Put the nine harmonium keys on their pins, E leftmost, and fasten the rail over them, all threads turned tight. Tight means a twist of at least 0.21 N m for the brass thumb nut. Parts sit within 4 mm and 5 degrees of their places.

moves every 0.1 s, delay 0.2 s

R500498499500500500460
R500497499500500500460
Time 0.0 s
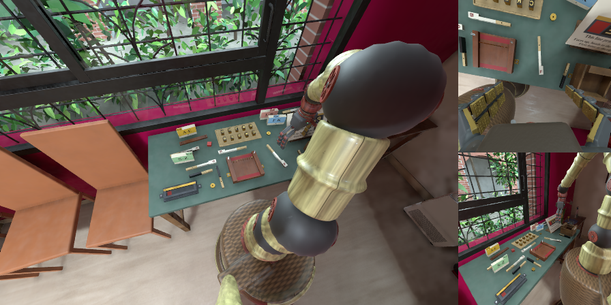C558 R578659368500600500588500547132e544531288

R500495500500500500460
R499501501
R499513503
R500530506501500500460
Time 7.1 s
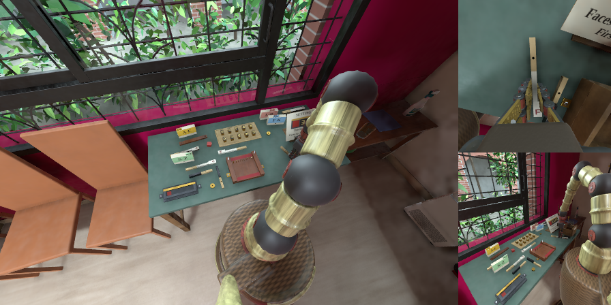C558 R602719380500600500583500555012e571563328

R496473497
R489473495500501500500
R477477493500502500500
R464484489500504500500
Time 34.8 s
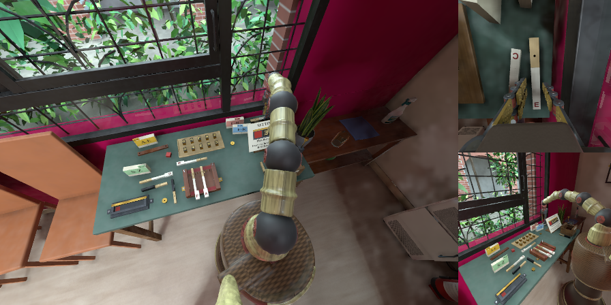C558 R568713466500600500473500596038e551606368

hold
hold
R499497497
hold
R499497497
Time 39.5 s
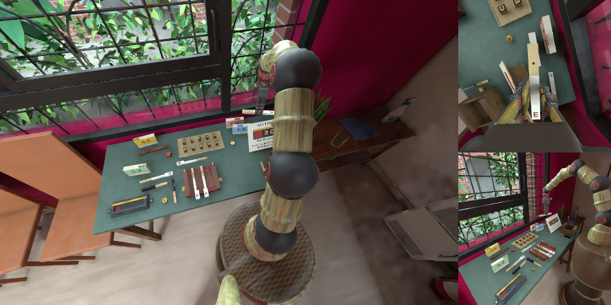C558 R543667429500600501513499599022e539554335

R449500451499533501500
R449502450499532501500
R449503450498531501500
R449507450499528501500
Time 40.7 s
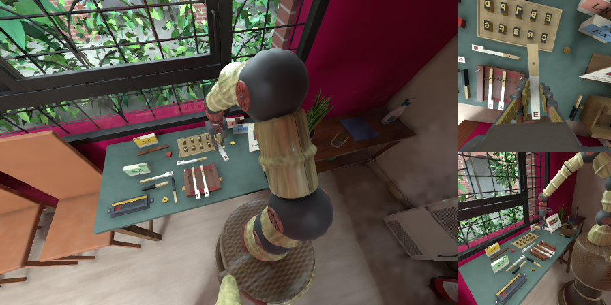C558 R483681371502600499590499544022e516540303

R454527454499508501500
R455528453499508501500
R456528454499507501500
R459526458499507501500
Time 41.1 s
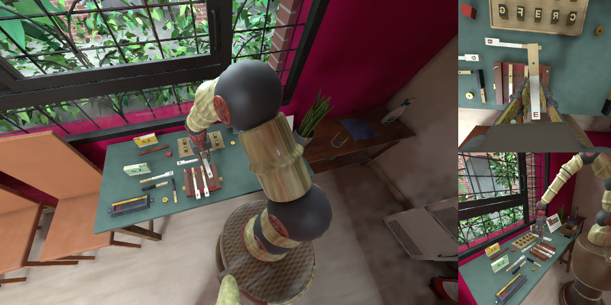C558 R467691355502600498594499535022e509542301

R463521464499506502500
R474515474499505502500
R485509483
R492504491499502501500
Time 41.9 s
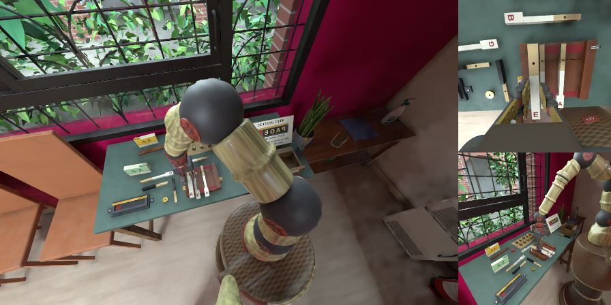C558 R448703336501600497597500524022e494548299

hold
hold
hold
R502499500
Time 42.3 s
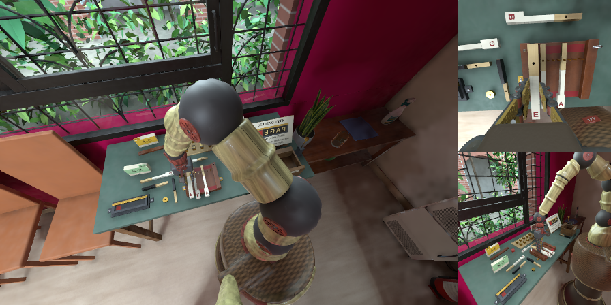C558 R447703336501600497597500524022e494548299

R503499502
hold
hold
hold
hold
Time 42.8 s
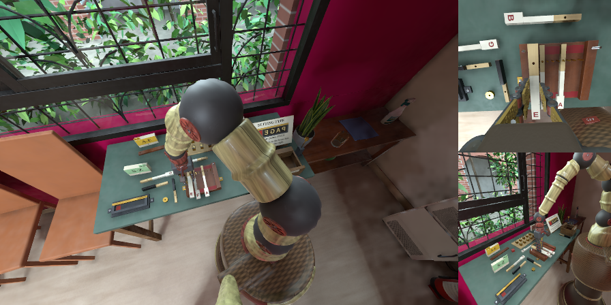C558 R448703337501600497597500524022e494548299

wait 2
R502499500
R504501500
R504503500
R503504500
R502504500
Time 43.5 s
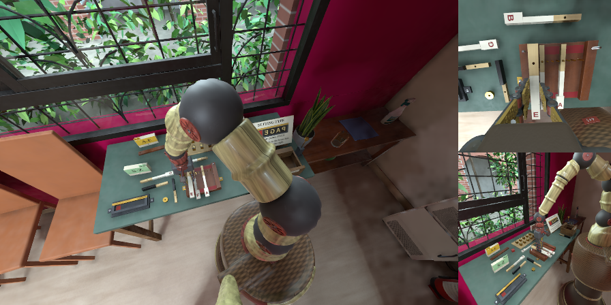C558 R448704337501600497597500524022e494548299

R502504499
R502504499
R501504499
R501504500
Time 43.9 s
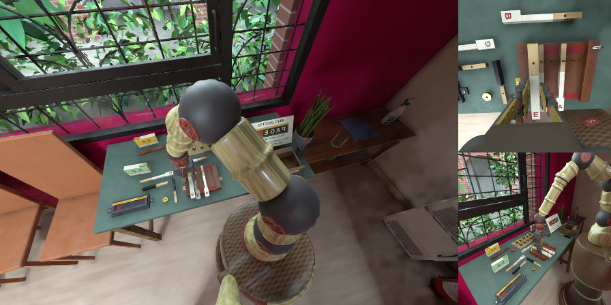C558 R449706337501600497597500524022e493550301

R501504500
R502504499
R501504499502500501500
R501504499503499501500
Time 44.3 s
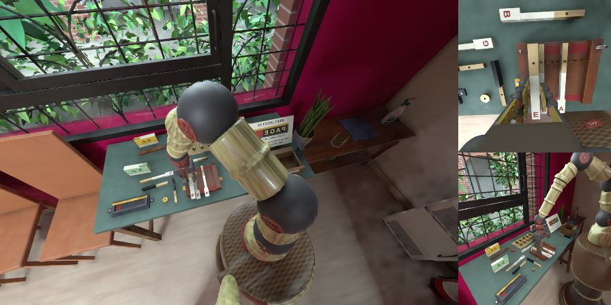C558 R449708337501600497597500524022e492551301

hold
hold
hold
R501499500501500500510
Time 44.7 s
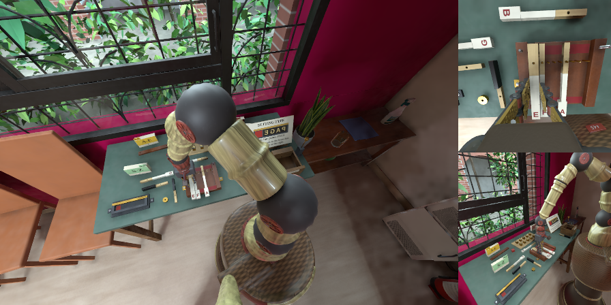C558 R449710337500600499597500525022e491552301

R501499499501500500505
hold
hold
hold
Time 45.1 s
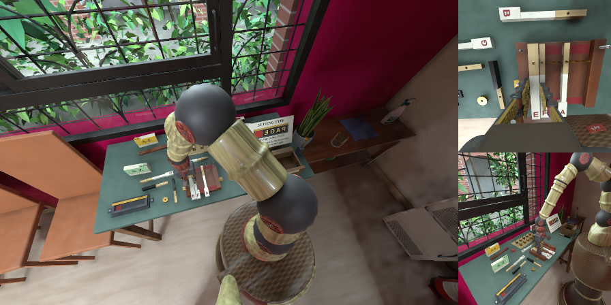C558 R449710337500600500597500525022e491552301

hold
hold
hold
hold
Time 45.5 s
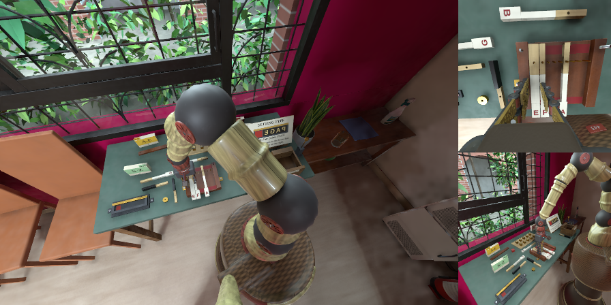C558 R449710337500600500597500525027e491552301

hold
R502491501
R504484503500501500511
R511479511
R520478520500502500500
R528474532500504500500
R534471539500506500500
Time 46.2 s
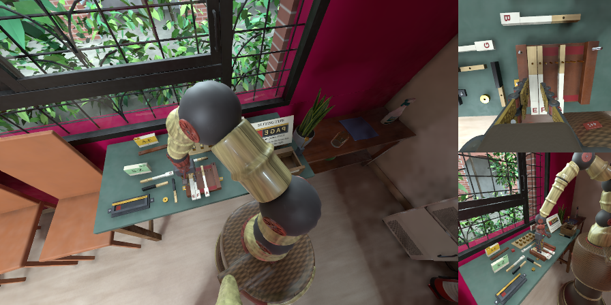C558 R451705339500600500597500524027e497548300

R539469544500510500500
R542470545500514500500
R543473547500521499500
R544476548500526499500
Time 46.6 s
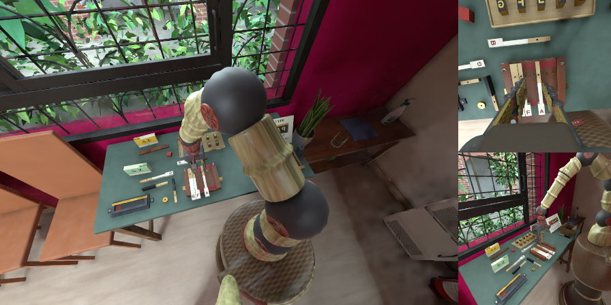C558 R463695352499600500599501516038e505544301

R545479548500529499500
R545479548501530499500
R545479547501531499500
R545478548501531499500
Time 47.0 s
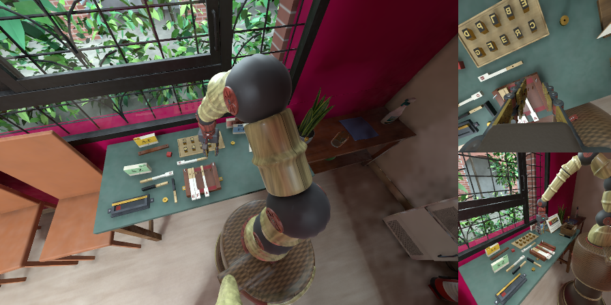C558 R480686371499600499599501484038e514542306

R545478548500530499500
R545478548500530499500
R545479548500531499500
R545479548501531499500
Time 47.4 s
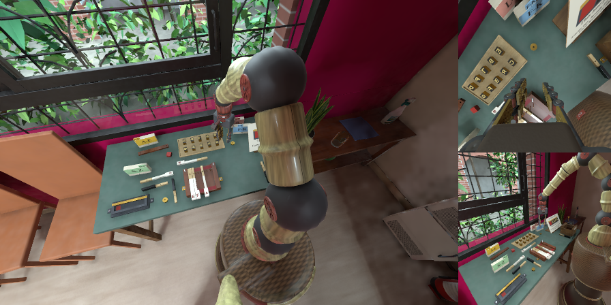C558 R497678390499600500583501445038e521542312

R545480548501530499500
R544482548501529499500
R544494548500527499500
R543507547500523499500
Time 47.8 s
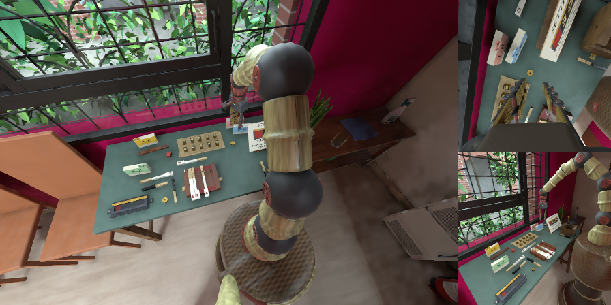C558 R515670409499600500554500416038e527545320

R541524544501518499500
R537535540501513499500
R533545534501509499500
R529549532501506499500
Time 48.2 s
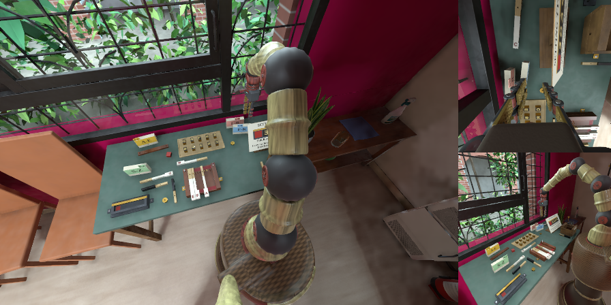C558 R534674429499600499521499402038e535558338

R527552530502504499500
R526553529502503500500
R525549527502503500500
R521544523501503500500
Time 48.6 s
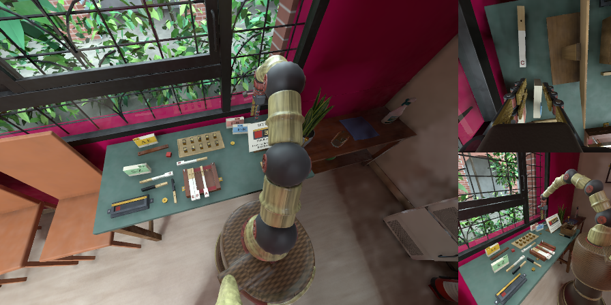C558 R545691441500600499514499401038e539570349

R513533515
R506524507
R501511501502500499500
hold
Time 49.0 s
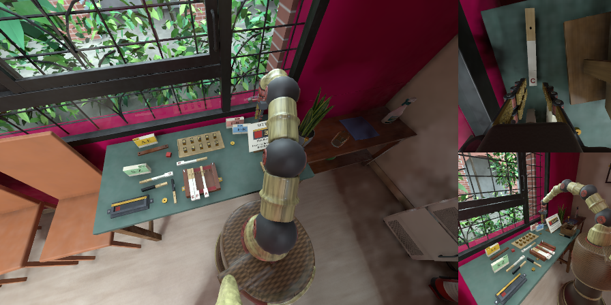C558 R554709450499600498509499400038e544587359

hold
R499499499
hold
hold
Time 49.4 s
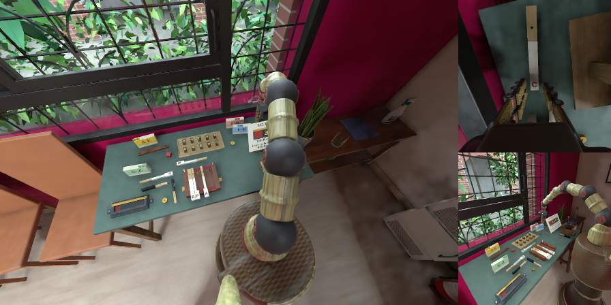C558 R554712451500600500509500400038e545589360

hold
hold
hold
hold
R499498498
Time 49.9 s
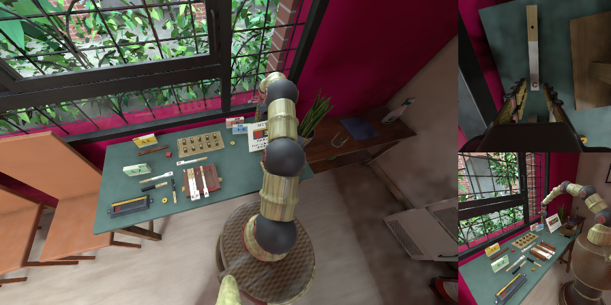C558 R554713451500600500509500400038e544589360

R498498497
hold
R499497498
hold
hold
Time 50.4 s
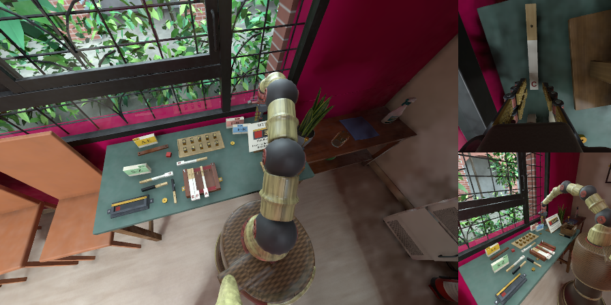C558 R554713450500600500509500400038e544589360

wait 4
R499504499
R499510500
R499514500
R500512499
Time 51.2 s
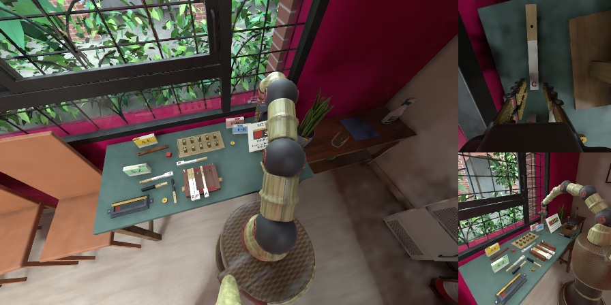C558 R554714451500600500509500400038e544590361

R500506498
R500500498
hold
R500497499500500500477
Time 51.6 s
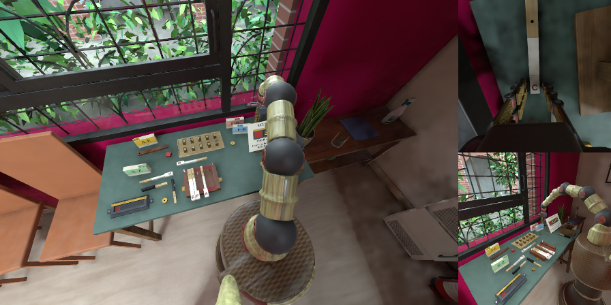C558 R554719451500600500509500400038e544592361

R500498499
hold
hold
hold
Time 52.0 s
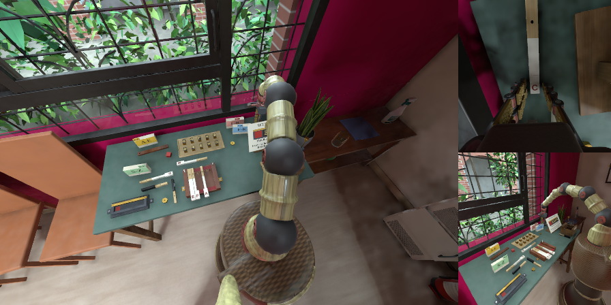C558 R554718451500600500509500400038e544593362

hold
hold
hold
hold
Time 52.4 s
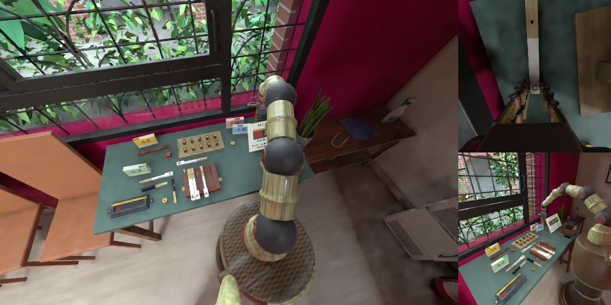C558 R554718451500600500509500400022e544593362

hold
R499498498500500500490
hold
hold
R500498499
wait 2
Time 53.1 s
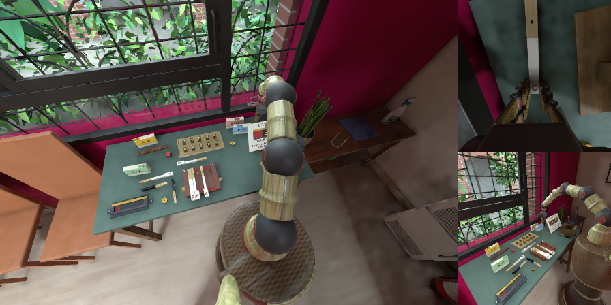C558 R554718451500600500509500400022e544593362

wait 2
R499490498
R498481496500499500500
R494468493501495500500
R490460488500492500500
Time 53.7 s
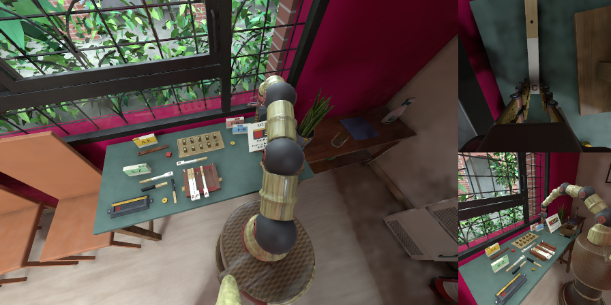C558 R554718451500600500509500400022e544592361

R485449484500488500500
R483442481499486500500
R482438479499485500500
R480438477499484500500
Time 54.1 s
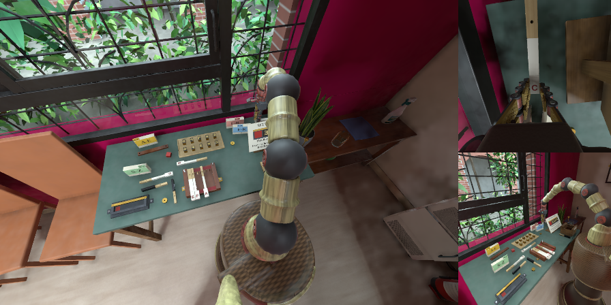C558 R550703447500600501519501402022e542580355

R477440473499481500500
R473445468499477500500
R466458460499473500500
R461473454499469500500
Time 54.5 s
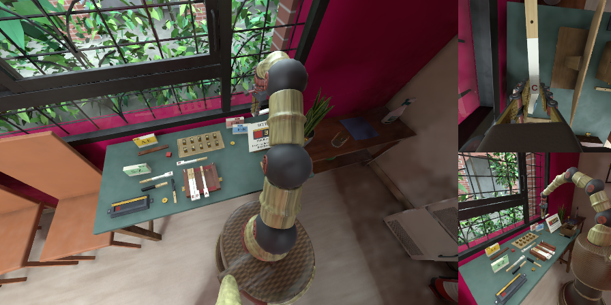C558 R542680439500600501541501409022e538563343

R457489449499467500500
R456500448499466500500
R456507447499465500500
R456507447499465500500
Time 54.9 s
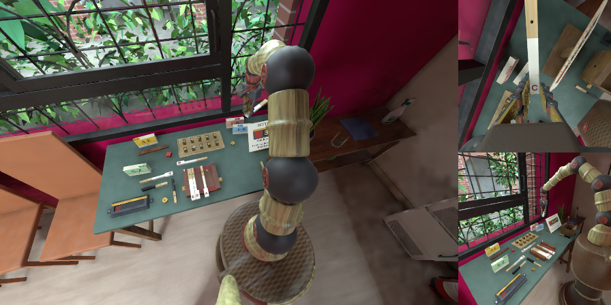C558 R528668423500600501574501433022e532549328

R456507447499465500500
R456507446499466500500
R456507447499466500500
R457508446499467500500
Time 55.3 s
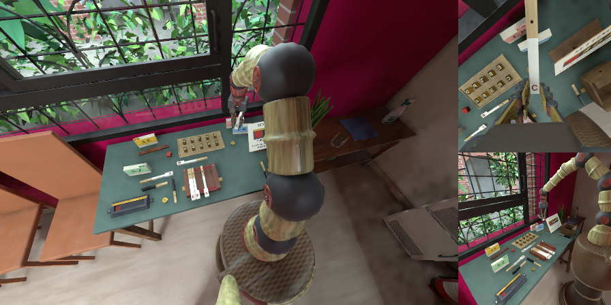C558 R508671400500600501598500480022e524542312

R462512445499471501500
R468517443499477501500
R475522441499485501500
R482525440499491501500
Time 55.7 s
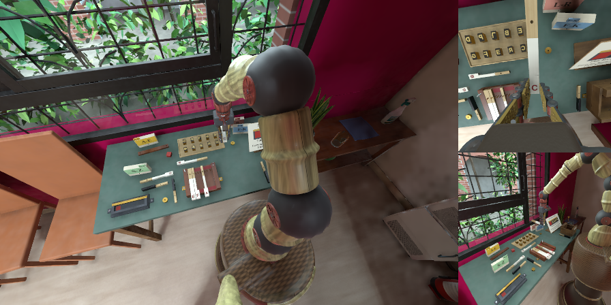C558 R494675382501600501598499518022e521539304

R488529439
R492531440499501501500
R494533440499504500500
R496533441499505500500
